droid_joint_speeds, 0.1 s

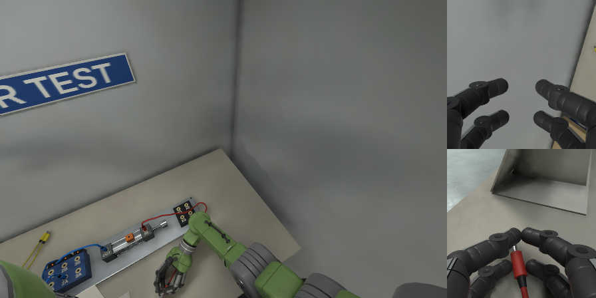R joints -43 21 13 25 90 -103 0, 216 220 28, -72 48 -50, 56 83 0, 0, tips 18 -7 146, 18 7 147, -18 11 147, -18 -18 147. L joints 80 -4 86 53 67 -114 10, 297 717 487, 59 49 -65, -50 -41 -76, 26, tips 18 21 146, 18 -21 147, -18 -21 147, -18 21 147. Torso joints 848. Base. Camera 111 4 874, 68 2 -73, 3 -100 0

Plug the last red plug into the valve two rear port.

[0.00, 0.00, 0.00, 0.00, 0.00, 0.00, 0.00, 1.00, 0.000, 0.079, -0.028, 0.000, -0.089, -0.047, 0.000, -0.102, -0.044, 0.000, 0.088, -0.043, 0.00, 0.00, 0.00, 0.00, 0.00, 0.00, 0.00, 0.79, 0.000, 0.000, 0.000, 0.000, 0.000, 0.000, 0.000, 0.000, 0.000, 0.000, 0.000, 0.000, 0.000, 0.000, 0.000, 0.00]
